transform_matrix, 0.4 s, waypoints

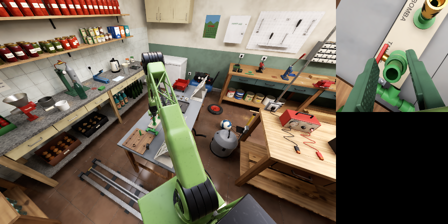R 903 -153 146, 42 -8 -90, -18 -98 1, 39. Base. Camera 13 154 1041, 65 -36 -67, -49 -87 0
matrix: 0.890 -0.178 0.419 0.903 -0.159 -0.984 -0.081 -0.153 0.426 0.006 -0.904 0.146; gripper: 0.039
base: 0.000 0.000 0.000

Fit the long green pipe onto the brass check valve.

matrix: 0.890 -0.178 0.419 0.899 -0.158 -0.984 -0.082 -0.152 0.427 0.007 -0.904 0.155; gripper: 0.044
